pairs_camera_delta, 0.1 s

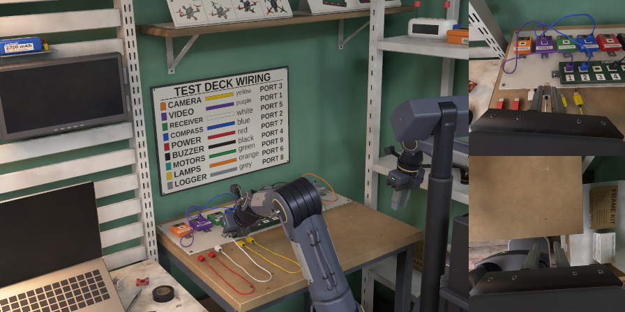R 503 148 1677, -7 88 47, 84 -20 50, 27. L -16 240 1718, -35 48 81, 89 -10 45, 15. Base. Camera 821, -5 -95 -32

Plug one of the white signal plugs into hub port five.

R: position x=+0 y=+0 z=+0 | L: position x=+7 y=-39 z=-3 rotation rx=-8.3 ry=+10.4 rz=+17.4 grip=-15 | base forward=+0 left=+0 turn_left=+0.0
